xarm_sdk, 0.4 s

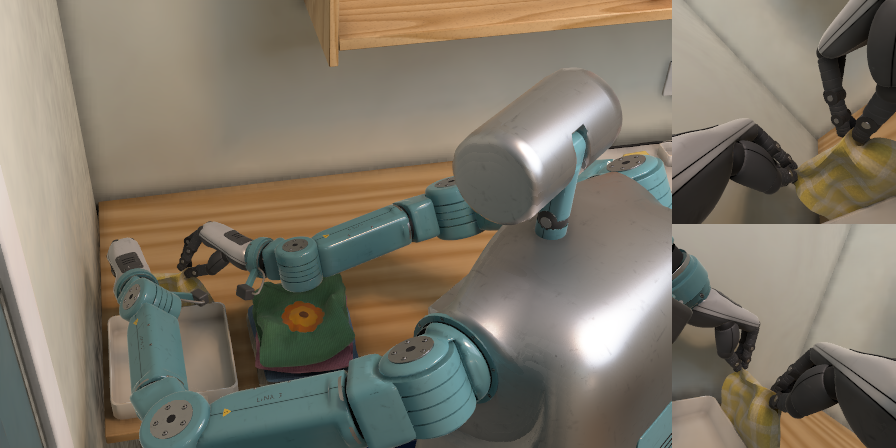R 633 121 129, 57 34 -75, 82 -15 56, 0, tips 16 38 125, 22 52 126, 7 52 125. L 693 204 130, 52 -20 -83, -78 28 -56, 0, tips 15 -41 124, 22 -50 126, 4 -41 120. Base. Camera -355 862 1234, 51 -57 -64, -74 -67 1
right.set_servo_cartesian([633.4, 120.7, 129.2, 143.3, -21.5, 94.8])
right.set_gripper_position(0)
right.move_thumb(15.9, 38.4, 124.8)
right.move_index(22.2, 51.8, 126.1)
right.move_middle(7.5, 51.6, 125.1)
left.set_servo_cartesian([693.0, 203.5, 129.8, -146.1, -0.3, -110.1])
left.set_gripper_position(0)
left.move_thumb(15.4, -40.6, 124.0)
left.move_index(21.7, -50.2, 125.6)
left.move_middle(4.4, -40.7, 120.3)
base.move(0.0, 0.0, 0.0)

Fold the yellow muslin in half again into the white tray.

right.set_servo_cartesian([602.1, 143.6, 119.4, 149.3, -22.5, 92.8])
right.move_thumb(19.8, 73.7, 106.6)
right.move_index(17.9, 26.8, 113.1)
right.move_middle(5.3, 40.4, 118.6)
left.set_servo_cartesian([662.1, 227.2, 120.0, -151.8, 0.0, -110.2])
left.move_thumb(19.2, -71.6, 107.0)
left.move_index(18.0, -25.0, 112.9)
left.move_middle(4.9, -39.4, 119.3)
